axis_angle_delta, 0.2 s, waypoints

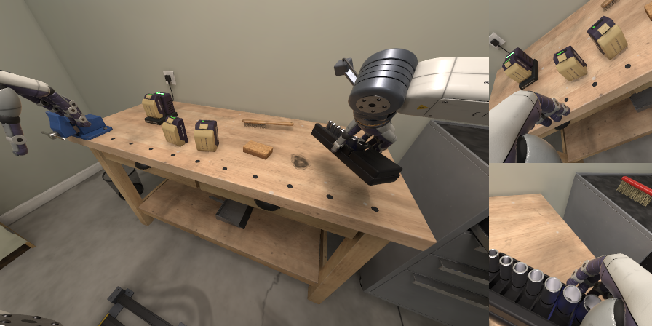R 563 -187 237, 31 16 -94, 46 -89 0, 69, tips 16 5 125, 21 89 126, 4 89 125, -13 88 122, -27 93 108. L 352 457 317, 0 0 -100, -100 0 0, 96, tips 15 12 123, 21 -106 124, 4 -106 125, -13 -107 122, -28 -104 102. Base. Head 12 38. Camera 135 17 475, 77 16 -62, 20 -98 0

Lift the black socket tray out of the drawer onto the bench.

right position: -0.1 0.0 0.2; rotation: -0.79 -0.58 0.18 0.2; gripper: 5.4; thumb: -0.2 4.5 -1.1; index: 0.0 -2.5 -0.2; middle: 0.0 -1.3 -0.2; ring: 0.1 -0.5 0.0; little: 0.0 -0.2 0.1
left position: -0.1 0.1 0.0
base: 0.0 0.0 0.0
